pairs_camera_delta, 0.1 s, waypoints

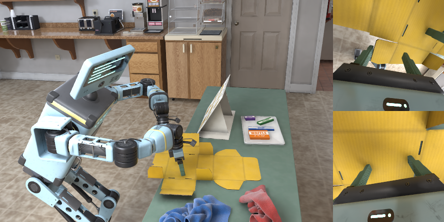R 75 281 1682, 20 89 40, 8 40 -92, 99. L -5 192 1863, 10 99 -4, -1 -4 -100, 79. Base. Camera 952, -5 -91 -40

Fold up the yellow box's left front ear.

R: position x=-2 y=+9 z=+6 rotation rx=-0.1 ry=+0.2 rz=+0.2 grip=+1 | L: position x=-2 y=-12 z=-20 grip=-3 | base forward=+0 left=+0 turn_left=-0.1
